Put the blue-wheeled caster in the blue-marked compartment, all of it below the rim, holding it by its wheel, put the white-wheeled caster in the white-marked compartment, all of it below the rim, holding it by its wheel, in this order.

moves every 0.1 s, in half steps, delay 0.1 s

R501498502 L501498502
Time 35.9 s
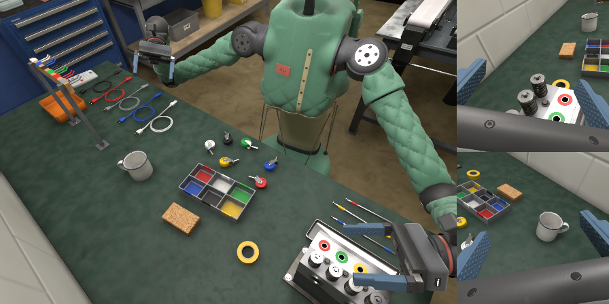C550 R422621448498535406408463488110e399701572 L543624294403521514522543588110e656697358

R501494502 L501494502
R501486502e499488498 L501486502e493490498
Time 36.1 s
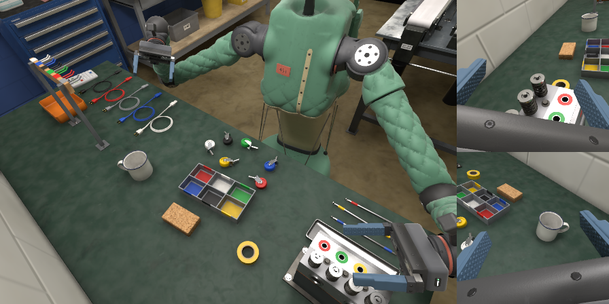C550 R422621448498535407408463487110e399701572 L543624294403521514522543588110e656697358

R501474502e500476500 L502474503e494478499
R502464503e500466500 L502464503e494468499
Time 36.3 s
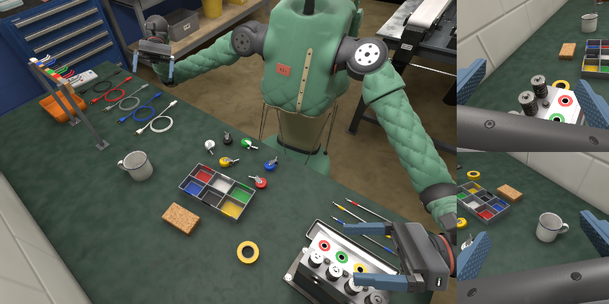C550 R421620448499535407408463487110e399700572 L543623294403521514522543588110e656696358

R502456503e497456500 L502456503e493460498
R501448502e494448499 L503446500e492454496
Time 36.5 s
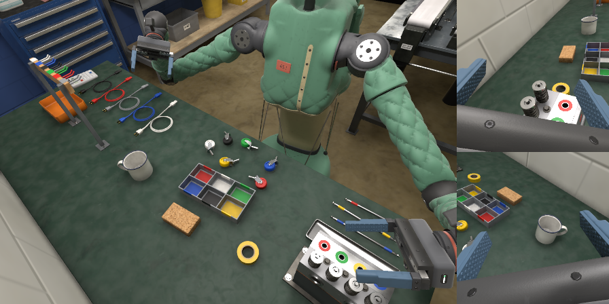C550 R422615448498535406408463488110e399694572 L544617294403521514522543588110e656691358

R501442502e492440499 L503440500e492448493
R501448502e494448499 L501448502e492454496
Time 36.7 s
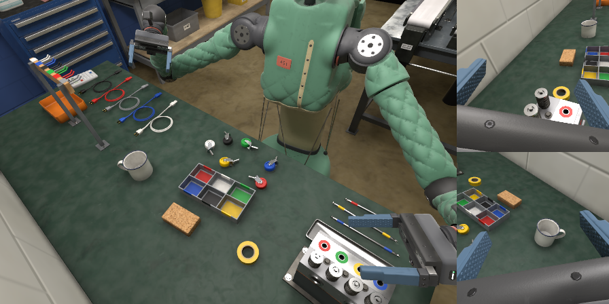C550 R421610448498535407408463488110e398691572 L544613294403521514522543588110e656688357

R501452502e497452500 L501452502e493456498
R501454502e500456500 L501456502e494460499
